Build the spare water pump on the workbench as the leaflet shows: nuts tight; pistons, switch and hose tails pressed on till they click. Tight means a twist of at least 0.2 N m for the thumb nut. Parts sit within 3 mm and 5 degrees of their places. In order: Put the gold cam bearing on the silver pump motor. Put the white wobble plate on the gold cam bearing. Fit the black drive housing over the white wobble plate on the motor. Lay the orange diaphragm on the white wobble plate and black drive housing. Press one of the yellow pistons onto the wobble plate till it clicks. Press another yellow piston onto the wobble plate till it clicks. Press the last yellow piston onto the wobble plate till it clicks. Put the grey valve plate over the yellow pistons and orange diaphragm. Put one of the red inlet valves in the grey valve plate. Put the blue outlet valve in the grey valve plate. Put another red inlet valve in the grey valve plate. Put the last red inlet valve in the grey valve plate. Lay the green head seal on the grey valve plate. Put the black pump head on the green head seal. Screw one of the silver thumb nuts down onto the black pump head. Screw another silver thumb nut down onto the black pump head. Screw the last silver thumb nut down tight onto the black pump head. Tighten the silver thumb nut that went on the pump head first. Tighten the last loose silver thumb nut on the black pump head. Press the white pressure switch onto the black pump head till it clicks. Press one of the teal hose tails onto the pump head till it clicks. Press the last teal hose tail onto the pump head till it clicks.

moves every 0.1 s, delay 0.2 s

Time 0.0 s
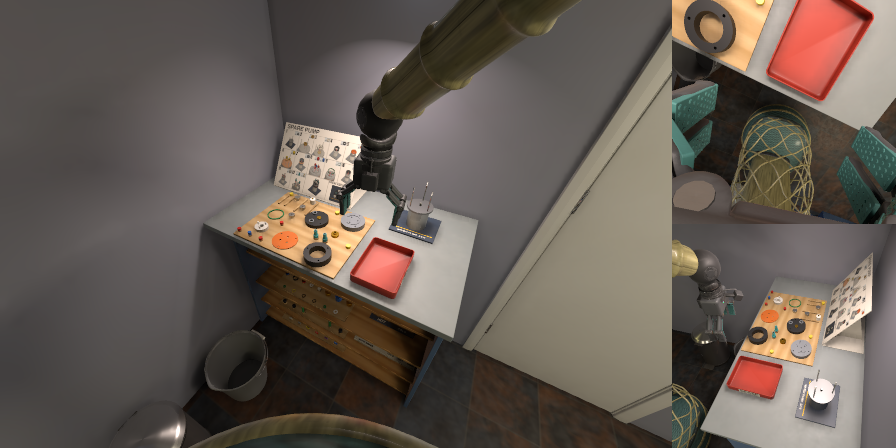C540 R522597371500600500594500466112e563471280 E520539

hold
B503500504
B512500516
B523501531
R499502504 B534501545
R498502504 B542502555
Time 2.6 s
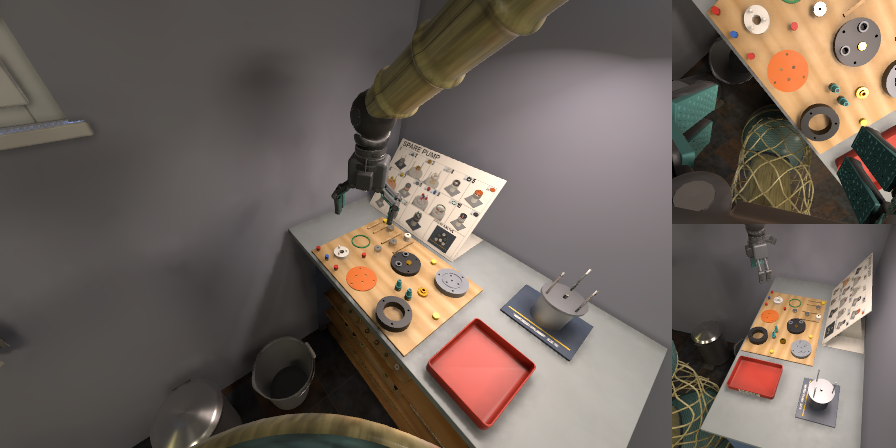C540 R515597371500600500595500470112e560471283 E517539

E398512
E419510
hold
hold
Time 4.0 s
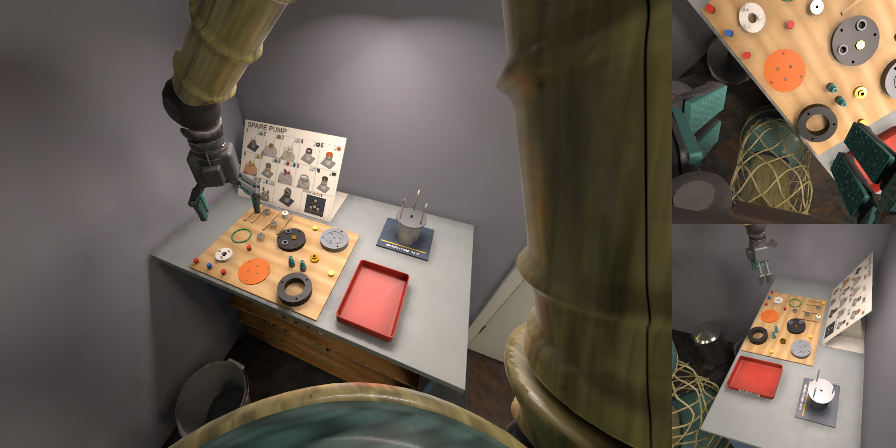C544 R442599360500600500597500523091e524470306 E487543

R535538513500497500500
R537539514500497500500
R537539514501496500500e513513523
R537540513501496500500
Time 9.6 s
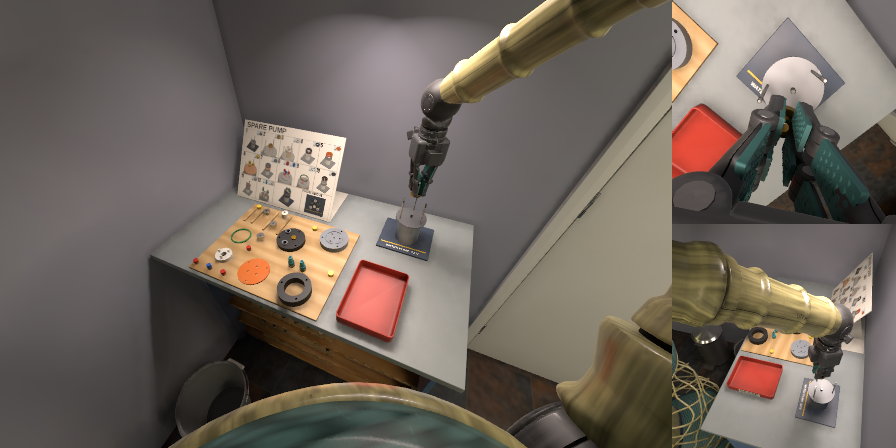C544 R559608397500600500600500508009e598477310 E487543

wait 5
R499499500
hold
hold
hold
R501504502
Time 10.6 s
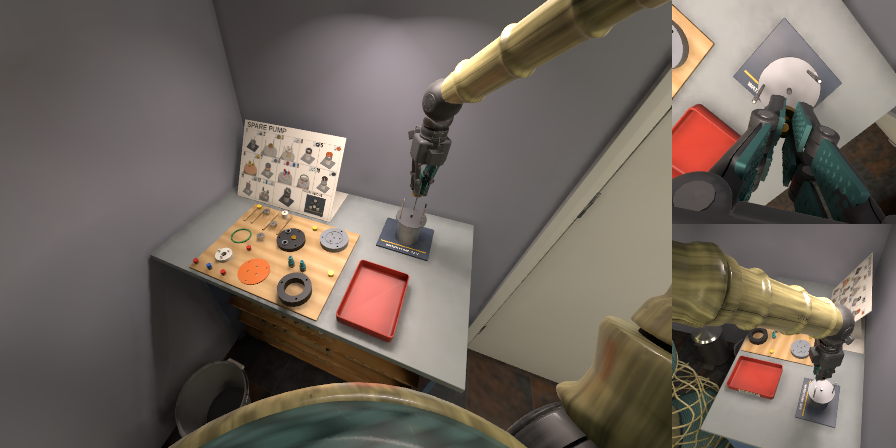C544 R560608398500600500600500508009e599477310 E487543

R502510504
R502519505
R502526505
R501528502
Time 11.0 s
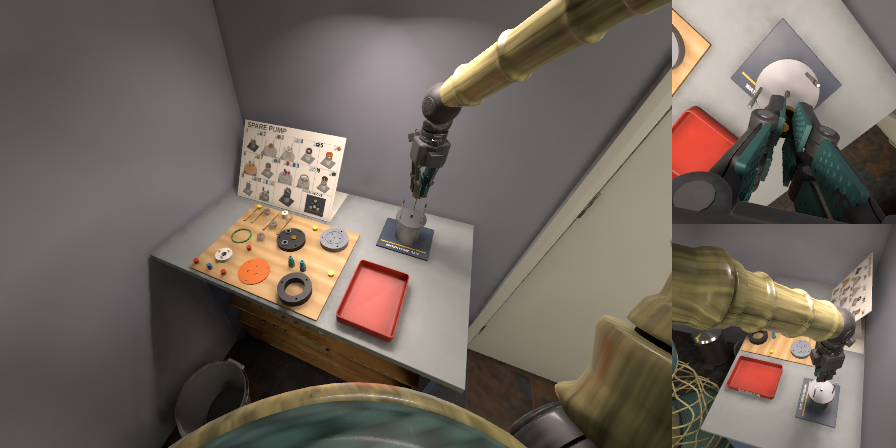C544 R561611399500600500600500508009e598478312 E487543

R500525501e498509514
R499517499e499507510
R499510499e499504506
R499504499e499502502
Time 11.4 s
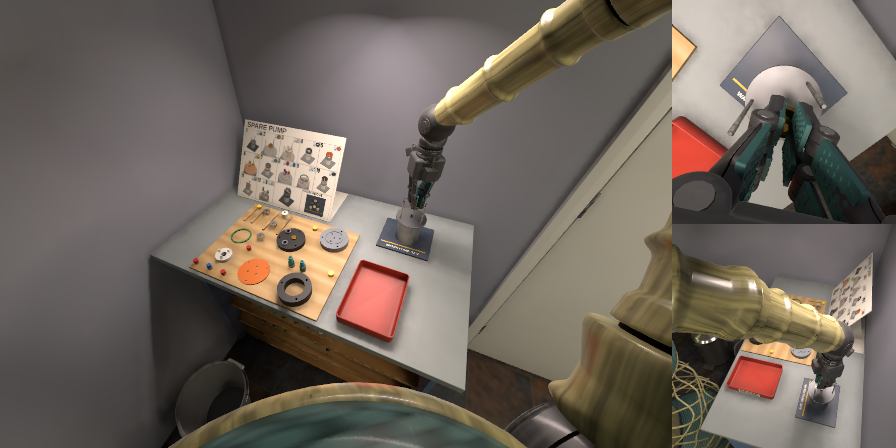C544 R561623400500600500600500508009e597483318 E487543

Re500501500
R500499500
hold
hold
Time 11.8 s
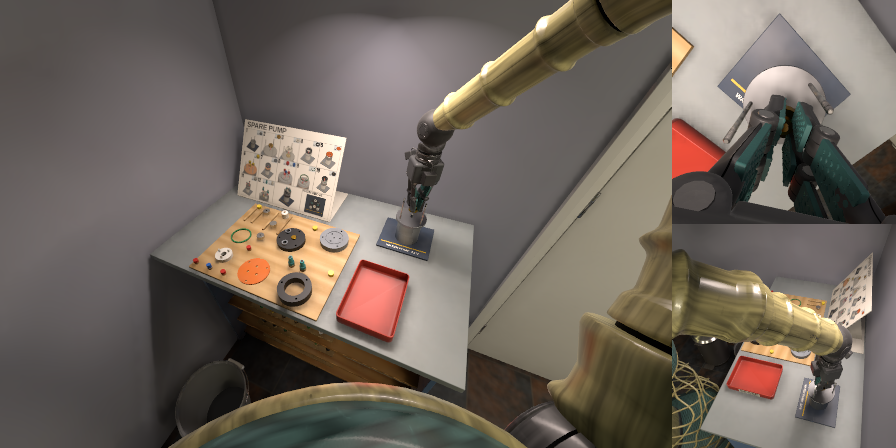C544 R561625400500600500600500508009e597484320 E487543

hold
R499503499
R499508499
R500510500
R500510501
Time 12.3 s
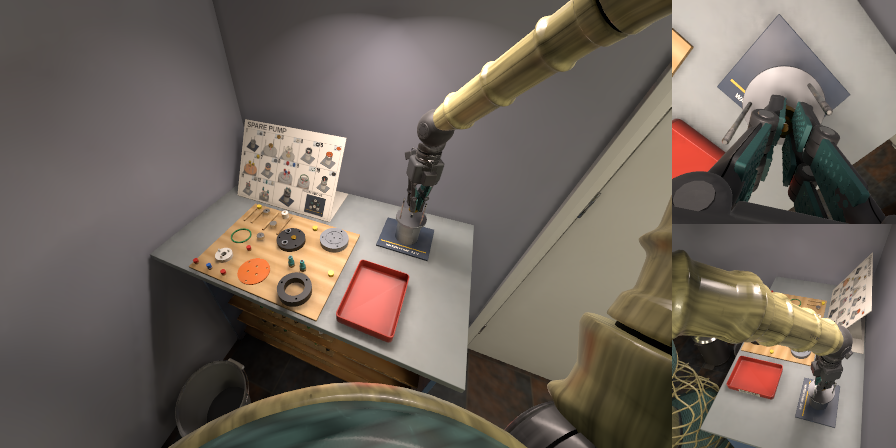C544 R561625400500600500600500508009e597484320 E487543

R499509500
R499508499
R500507499
R500506500
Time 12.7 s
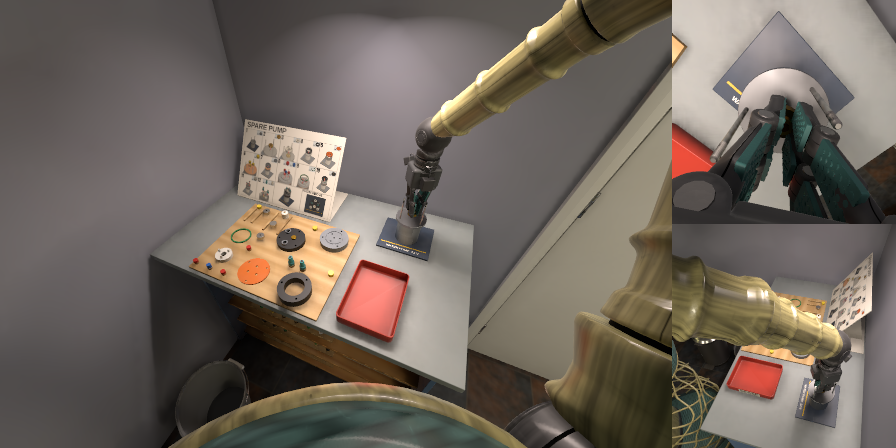C544 R561630400500600500600500508009e595486323 E487543

hold
hold
hold
R499500499500500500510
